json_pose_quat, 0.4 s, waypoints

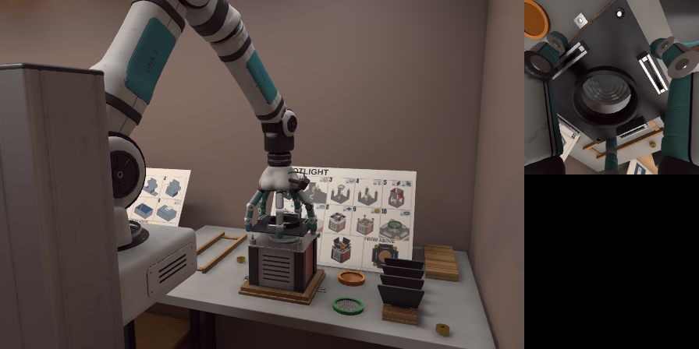R 545 -124 965, 0 0 -100, -1 100 0, 148, tips 0 -86 147, 74 -25 147, 47 65 147, -47 65 147, -76 -25 147. Base. Camera -399 -443 1262, 92 36 -17, 36 -93 -1
{"arm": {"position": [0.545, -0.124, 0.965], "rotation": [0.001, -0.003, 1.000, 0.000], "gripper": 0.148, "thumb": [0.000, -0.086, 0.147], "index": [0.074, -0.025, 0.147], "middle": [0.047, 0.065, 0.147], "ring": [-0.047, 0.065, 0.147], "little": [-0.076, -0.025, 0.147]}, "base": [0.000, 0.000, 0.000]}

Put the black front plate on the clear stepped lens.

{"arm": {"position": [0.545, -0.124, 0.953], "gripper": 0.133, "thumb": [0.000, -0.072, 0.150], "index": [0.056, -0.020, 0.149], "middle": [0.047, 0.051, 0.149], "ring": [-0.046, 0.050, 0.149], "little": [-0.056, -0.021, 0.150]}, "base": [0.000, 0.001, 0.000]}
